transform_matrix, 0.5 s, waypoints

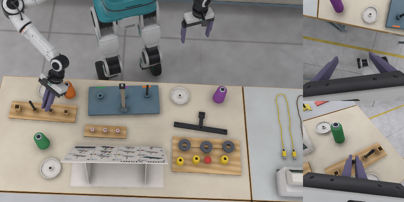R 487 -530 88, 31 -48 -82, -84 -55 0, 11. L 373 240 188, 8 0 -100, 0 -100 0, 116. Base. Camera 1273 -324 1677, -39 16 -91, 30 95 4
right matrix: 0.450 -0.837 0.312 0.487 -0.687 -0.547 -0.478 -0.530 0.571 0.001 -0.821 0.088; gripper: 0.011
left matrix: 0.997 0.005 0.083 0.373 0.005 -1.000 0.001 0.240 0.083 -0.001 -0.997 0.188; gripper: 0.116
base: 0.000 0.000 0.000

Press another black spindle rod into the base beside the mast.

right matrix: 0.450 -0.837 0.312 0.487 -0.687 -0.548 -0.478 -0.528 0.571 0.000 -0.821 0.110; gripper: 0.007
left matrix: 0.995 0.030 0.097 0.400 0.030 -1.000 0.000 0.222 0.097 0.003 -0.995 0.172
